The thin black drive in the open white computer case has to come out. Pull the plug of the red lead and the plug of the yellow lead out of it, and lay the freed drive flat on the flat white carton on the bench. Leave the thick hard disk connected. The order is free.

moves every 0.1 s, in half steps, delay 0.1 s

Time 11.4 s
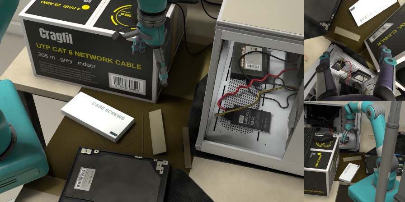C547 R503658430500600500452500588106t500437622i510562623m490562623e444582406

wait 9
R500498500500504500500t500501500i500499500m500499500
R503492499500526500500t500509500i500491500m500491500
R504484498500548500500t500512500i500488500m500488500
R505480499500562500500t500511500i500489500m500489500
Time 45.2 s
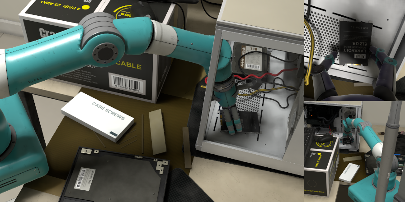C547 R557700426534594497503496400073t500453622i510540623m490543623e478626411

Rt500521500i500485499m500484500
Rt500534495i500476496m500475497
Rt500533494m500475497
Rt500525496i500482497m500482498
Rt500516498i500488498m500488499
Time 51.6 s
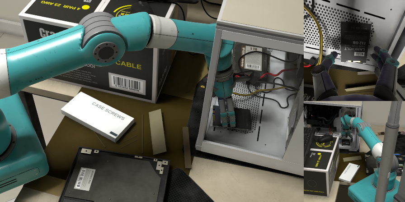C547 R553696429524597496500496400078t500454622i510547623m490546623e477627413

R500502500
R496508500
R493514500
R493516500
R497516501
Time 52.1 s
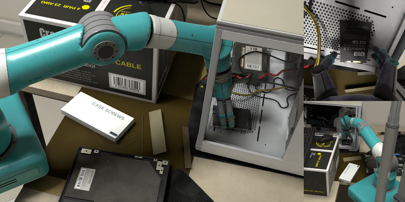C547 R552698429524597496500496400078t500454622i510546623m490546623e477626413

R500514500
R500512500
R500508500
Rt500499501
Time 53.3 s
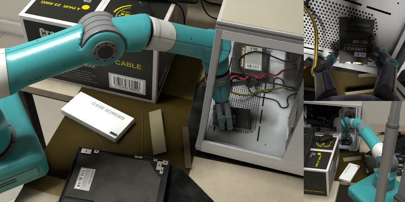C547 R552700430524597497500497400072t500457623i510548623m490541624e477627413

Rm500491500
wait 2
R498506499m500492500
R498504499
Rt500507500
R499502497
R499498497t500508500
R498496499
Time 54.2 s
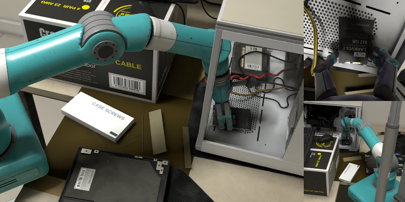C547 R551700429524597496500496400071t500458623i510548623m490539624e477626413

R497494501t500508500
R495494501
R495496501t500508500
Rm500491500
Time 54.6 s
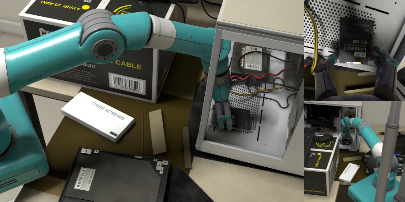C547 R551699429524597496500496400070t500459623i510548623m490540624e477625413

hold
hold
R494498503500504500500
R485498505500506500500
R480498507500506500500
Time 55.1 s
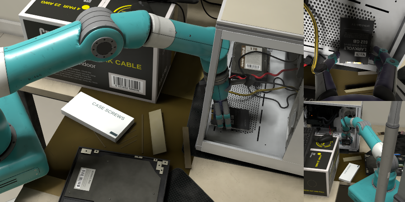C547 R550699430524597496498496400070t500460623i510548623m490540624e476623414

R480500507500506500500
R480500507500506500500
R480500507
R480500507501506503500
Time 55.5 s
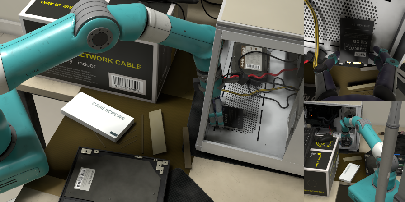C547 R545699431524597495494496400070t500460623i510548623m490540624e474618415

R480500507501506503500
R480500507500506500500
R481500505500506500500
R483500506500506500500
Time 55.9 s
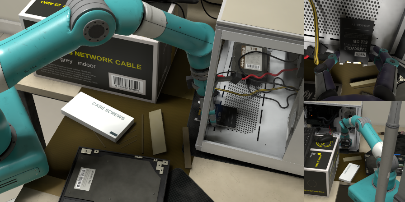C547 R541699433524597494490496401070t500460623i510548623m490540624e472615416

R482500508500506500500
R480500507500506500500
R483498506
R489500503499502502500
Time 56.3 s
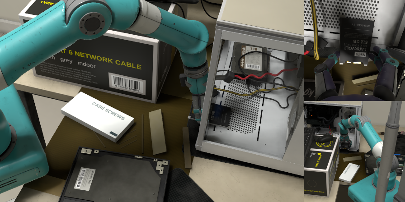C547 R537699434523597493486496401070t500460623i510548623m490540624e470612417

hold
R500500500
hold
hold
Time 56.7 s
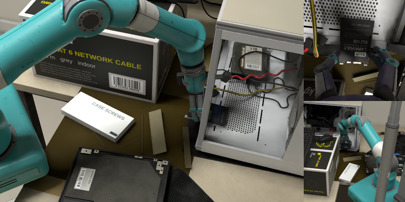C547 R536699434523597492485496401070t500460623i510548623m490540624e470612417

R500502500500504500500
R502502501501508498500
R501502503500508500500
R501504503500508500500
R501504503500508500500
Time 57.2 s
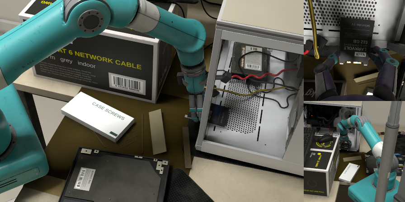C547 R537699434523597492481496402069t500460623i510548623m490540624e470613417

R502502501500508500500
R502502501
hold
hold
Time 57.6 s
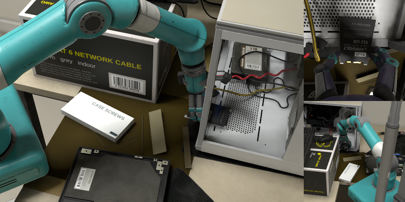C547 R537700435522597491476496403069t500460623i510548623m490540624e471614418

hold
Rt500503500m500495500
Rt500499500m500500501
Rt500498500i500502500m500502500
Rt500497500i500503500m500503500
Rt500497500m500503500
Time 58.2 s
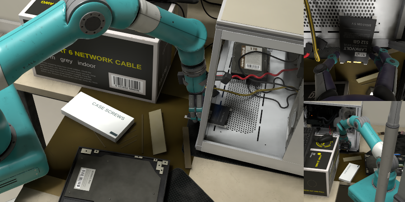C547 R537700435522597491476496403072t500459623i510548623m490542624e471614418

Ri500499500
Rt500496500m500503500
Rm500503499
Rt500496499i500498500m500503499
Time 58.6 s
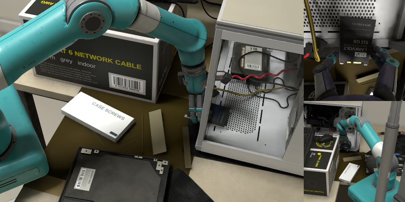C547 R537700435522597491476496403078t500454623i510549623m490545624e471614418

Ri500499500
hold
hold
R500500500504506505500
R501500498507512511500
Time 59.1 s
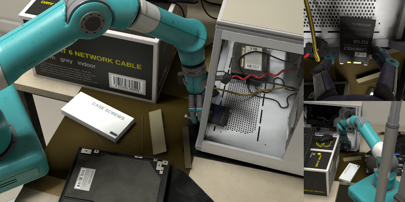C547 R537700435522597491476496403081t500452622i510548623m490547623e471614418

R501502498509516517500
R500502496509516517500
R502504497507512516500
R504504498507508516500
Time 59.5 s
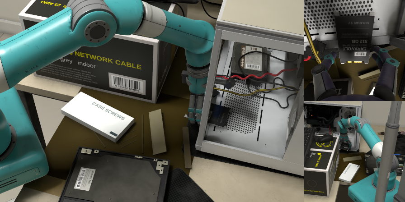C547 R537700434510599495466499406081t500452622i510548623m490547623e474620416

R503504499507506516500
R501504498506502513500
hold
R501502498501500503500
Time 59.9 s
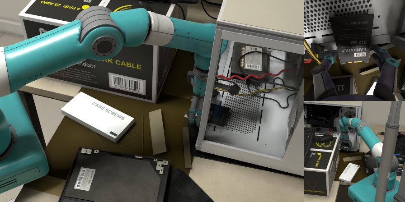C547 R537701434500600499463499407081t500452622i510548623m490547623e477626415

hold
hold
Rt500505500i500496500m500496500
Rt500506500i500495500m500495500
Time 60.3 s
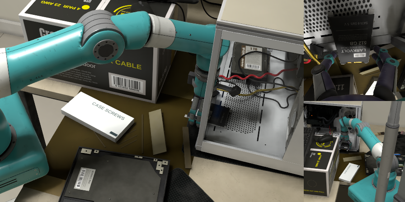C547 R537701434500600499463499407080t500452622i510548623m490547623e477627415

Ri500495500
Ri500495500m500495500
Ri500495500m500495500
Ri500495500m500495500
Rt500497500i500495500m500501500
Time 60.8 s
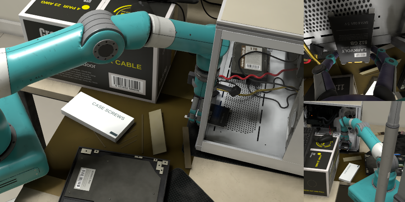C547 R537701434500600499463499407070t500457622i510541623m490541623e477627415

Rt500502500i500498500m500498500
Rt500510500i500494500m500493500
Rt500519499i500489499m500487499
Rt500520499i500487499m500486499
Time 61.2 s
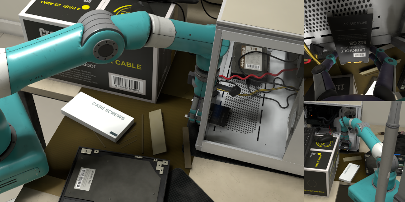C547 R537701434500600499463499407068t500457622i510539623m490540623e477627415

Rt500520498i500485499m500484499
Ri500485499
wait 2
R499492502
R499484502
R497480501
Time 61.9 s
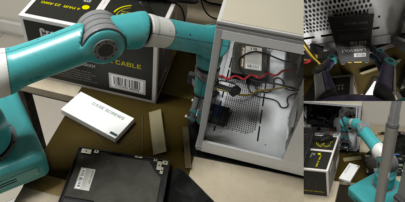C547 R537700434500600499463499407066t500458622i510539623m490539623e477626415

R497480501
hold
hold
hold
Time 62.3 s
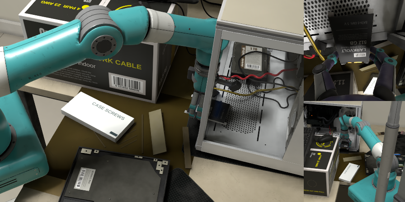C547 R536697434500600499463499407066t500458622i510539623m490539623e476624415

R488488500
R477478500
R465472500
R459474499
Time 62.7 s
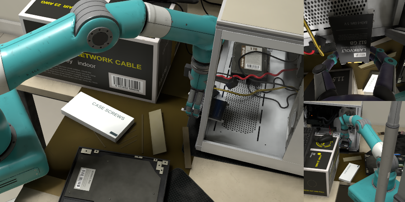C547 R532693434500600499463499407066t500458622i510539623m490539623e473617414

R446478493502502501500
R435482487502504501500
R429486483500506500500
R428490481499506502500
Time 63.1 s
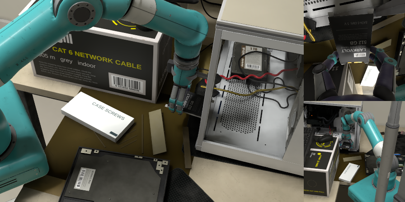C547 R520690432500600500461500408066t500458622i510539623m490539623e465602412

R424494478499506502500
R424496476499508502500
R423498477499508502500
R421502484499508502500
